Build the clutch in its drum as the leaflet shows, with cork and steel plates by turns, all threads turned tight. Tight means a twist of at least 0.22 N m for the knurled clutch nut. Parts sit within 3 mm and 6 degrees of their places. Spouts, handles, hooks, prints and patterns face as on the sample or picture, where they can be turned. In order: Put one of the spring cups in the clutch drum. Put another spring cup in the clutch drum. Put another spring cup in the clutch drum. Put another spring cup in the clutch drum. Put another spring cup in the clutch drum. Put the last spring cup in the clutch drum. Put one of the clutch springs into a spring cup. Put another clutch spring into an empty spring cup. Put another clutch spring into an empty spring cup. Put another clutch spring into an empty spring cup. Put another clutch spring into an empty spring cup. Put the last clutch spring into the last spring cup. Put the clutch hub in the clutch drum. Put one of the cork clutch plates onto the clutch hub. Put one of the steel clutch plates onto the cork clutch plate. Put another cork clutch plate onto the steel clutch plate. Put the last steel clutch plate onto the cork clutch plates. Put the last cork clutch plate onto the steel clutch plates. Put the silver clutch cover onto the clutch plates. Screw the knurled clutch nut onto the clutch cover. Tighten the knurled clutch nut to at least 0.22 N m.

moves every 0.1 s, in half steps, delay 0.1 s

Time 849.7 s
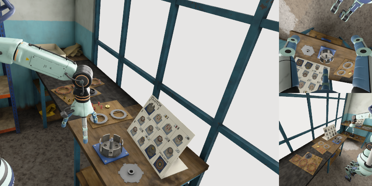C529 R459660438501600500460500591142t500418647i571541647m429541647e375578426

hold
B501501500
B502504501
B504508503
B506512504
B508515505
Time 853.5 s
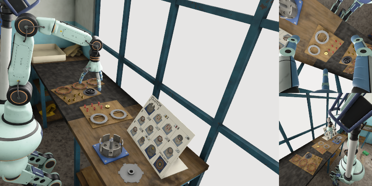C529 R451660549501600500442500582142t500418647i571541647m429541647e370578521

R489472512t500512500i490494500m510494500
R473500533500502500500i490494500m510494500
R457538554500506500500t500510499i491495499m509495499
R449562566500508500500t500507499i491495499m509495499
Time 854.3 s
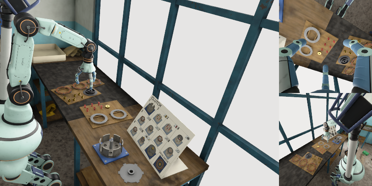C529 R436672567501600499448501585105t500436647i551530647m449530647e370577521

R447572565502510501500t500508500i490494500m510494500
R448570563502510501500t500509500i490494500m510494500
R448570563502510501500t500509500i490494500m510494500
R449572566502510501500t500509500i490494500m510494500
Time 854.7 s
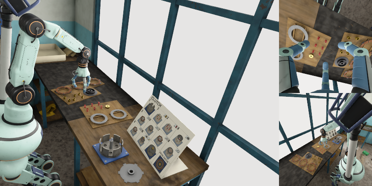C529 R424689583500600499456501590076t500447646i537522647m463522647e376580530

R449572566502510501500t500512500i490494500m510494500
R449572566502508501500t500512500i490494500m510494500
R450572564502508501500t500512500i490494500m510494500
R454568559503508499500t500512500i494496500m506496500
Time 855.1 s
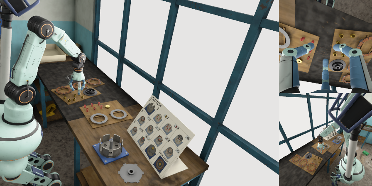C529 R414703596500600499461501592052t500460647i527516647m473516647e381584539

R461564552501506498500t500512500i495497500m505497500
R474552531t500512500i496498500m504498500
R487538516t500503499i493496498m507496498
R494520506t500511495i482490491m518490491
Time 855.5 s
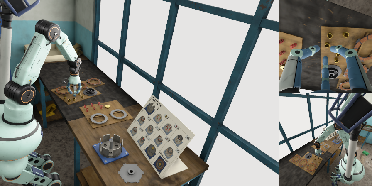C529 R405718607501600499465501594029t500476647i519511647m481511647e384591554

R499506502502500501500t500504499i495497498m505497498
Rt500511497i491495495m509495495
Rt500497503i510506505m490506505
hold
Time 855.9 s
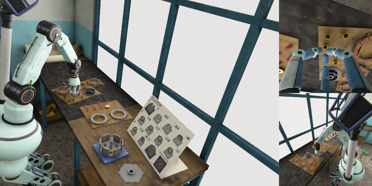C529 R405720607500600500465500594009t500483644i509505642m491505642e384591554

hold
hold
hold
hold
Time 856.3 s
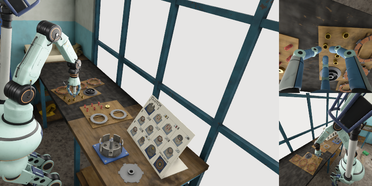C529 R405720607500600500465500594026t500479647i518511647m482511647e384591554

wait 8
R500512500
R500526500
R500534500
R500534500
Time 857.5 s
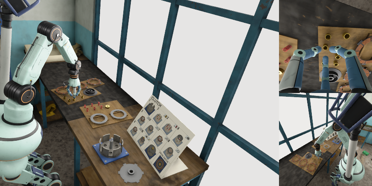C529 R405722607500600500465500594026t500479647i518511647m482511647e385592556

R498528499
R498520499
R500512500
R500504500
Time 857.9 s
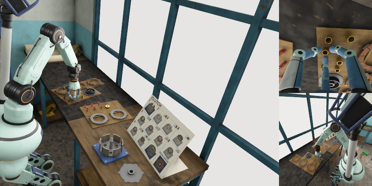C529 R404729607500600500465500594026t500479647i518511647m482511647e387596560

hold
hold
hold
Rt500505500i495497500m505497500
hold
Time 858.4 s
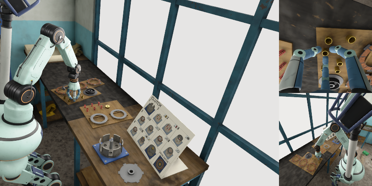C529 R404729607500600500465500594026t500479647i518510647m482511647e387596560

Rt500505500
Rt500503499i496497498m504497498
Rt500507497i491495495m509495495
Rt500510495i488493493m512493493
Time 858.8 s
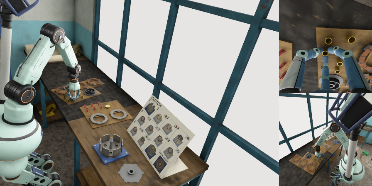C529 R404729607500600500465500594014t500484646i513507646m487507646e387596560

Rt500509496i490494495
hold
Rt500509496i489493494m512494494
hold
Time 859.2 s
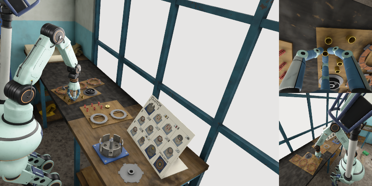C529 R404729607500600500465500594013t500485646i512507646m487507646e387596560

R501488498
R504468493t500508496i490494494m511494494
R516458475500502500500
R537462445
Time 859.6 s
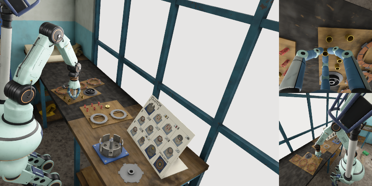C529 R405725606500600500465500594013t500485646i512507646m488507646e386594557

R552470424499504502500
R561476412499504502500
R560482410500504500500
R560484410498504499500
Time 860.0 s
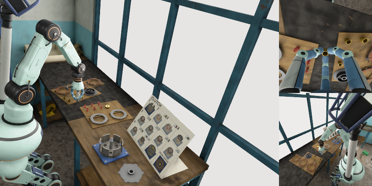C529 R418718587499600501468499595013t500485646i512507646m487507646e387587543

R560484410498506499500
R562484411498506499500
R562484411498506499500
R563484409498506499500
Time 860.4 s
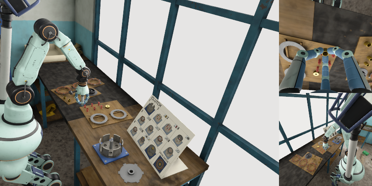C529 R430715569500600501472499596013t500485646i512507646m487507646e387585536

R563484409498506499500
R562484411498506499500
R562484411498506499500
R563484409498506499500
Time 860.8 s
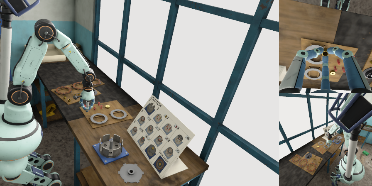C529 R445711547500600501477499597013t500485646i512507646m487507646e389584528

R563484409498506499500
R562484411498506499500
R563484409498506499500
R563484409498506499500
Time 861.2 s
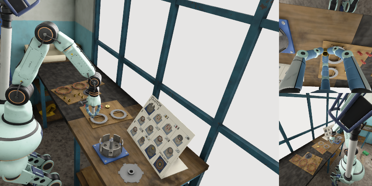C529 R457707529500600501480499598013t500485646i512507646m487507646e393584524

R564484412498506499500
R565484410497506501500t500509496i491493495
R563484409498506499500
R562484411498506499500
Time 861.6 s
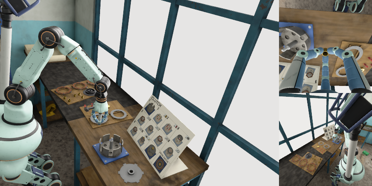C529 R472703507500600501485499599013t500485646i512507646m488507646e403589517

R563484409498506499500
R563486409498504499500
R562494411498504499500m511495495
R561508412498504499500
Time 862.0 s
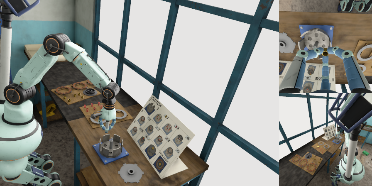C529 R485700487499600500489500599013t500485646i512507646m488507646e413595508

R549534431
R528564461501502498500
R511574483t500508496i492494495m510495495
R502558496498500499500t500507496m509495495
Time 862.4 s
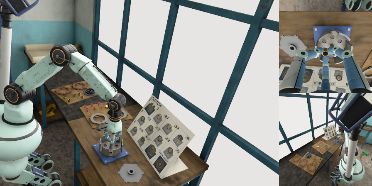C529 R493712476500600501491499600013t500485646i512507646m488507646e423604501

R499536502t500507497i492495496
hold
Rt500509496i490494495m511494494
hold
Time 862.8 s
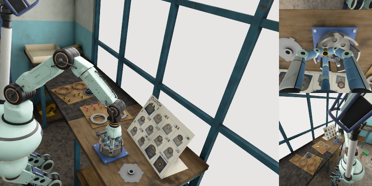C529 R492716476500600500490500600013t500485646i513507646m488507646e424606501

R500500500t500508496m510495495
Ri491494495
Rm509495495
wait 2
R498520499
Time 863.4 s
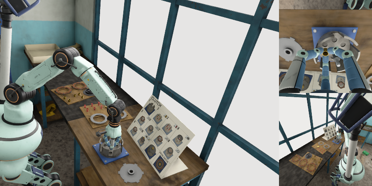C529 R492716476500600500490500600013t500485646i512507646m488507646e424606501

R499538497
R499538497
R501526498
R500518500
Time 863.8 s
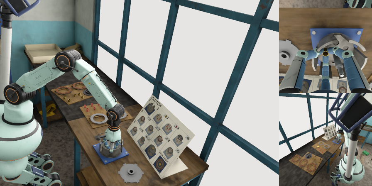C529 R492723476500600500490500600013t500485646i512507646m488507646e426609501

R500514500
R500512500
R500510500
hold
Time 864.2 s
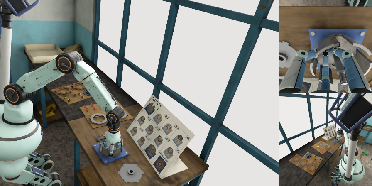C529 R492726476500600500490500600013t500485646i512507646m488507646e428610500

hold
hold
Rt500504498i495497498m505497498
Rt500499500i499500500m501500500
Rt500498500i502501500m498501500
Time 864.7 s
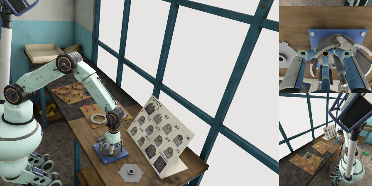C529 R492726476500600500490500600013t500485646i513507646m488507646e428610500

R500502500t500496500i504502500m496502500
hold
hold
Ri502501500m498502500
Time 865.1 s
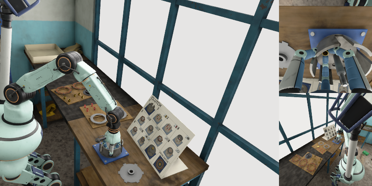C529 R492726476500600500490500600019t500482646i515509646m485509646e428610500

Rt500499500
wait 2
Rt500499500
hold
R500488500m499500501
R500468500
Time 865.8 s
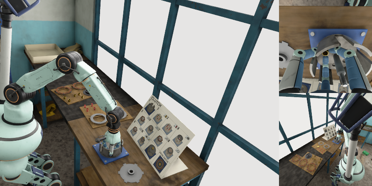C529 R492726476500600500490500600023t500480646i517509646m483510646e428610500

R500442500
R500420500t500500501i501501501m499500500
R492410511t500499501
R476414532
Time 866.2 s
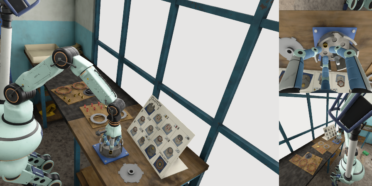C529 R492712476500600500490500600024t500480646i517510646m482510646e423605501

R459438555
R445468573
R438494580
R437506584
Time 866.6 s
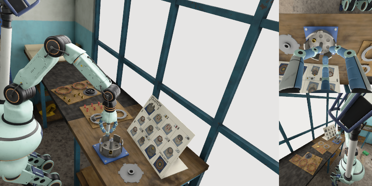C529 R481701491500600500491500600025t500479647i518510647m482510646e409592511

R437510584
R435512583
R435512583
R435512583
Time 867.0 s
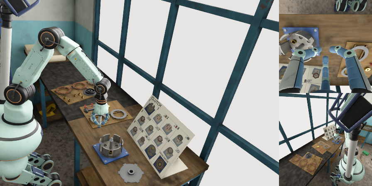C529 R468704508500600499491501600025t500479647i518510647m482510646e401588516

R437512584
R437512584
R435512583
R435512583
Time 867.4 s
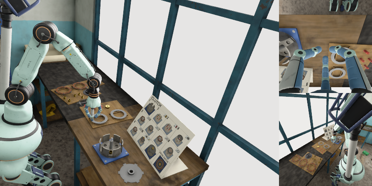C529 R454706526500600499491501600025t500479647i518510647m482510646e392584522

R437510582
R437512584
R437512584
R437512584
